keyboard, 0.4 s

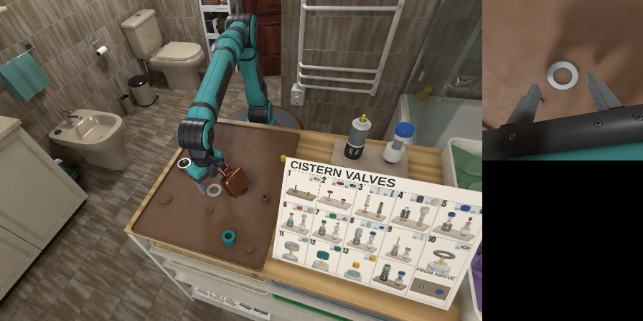R -176 688 521, 0 100 0, 67 0 74, 70. Base. Camera 737, -8 74 66, 99 11 0

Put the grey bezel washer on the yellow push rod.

> f25
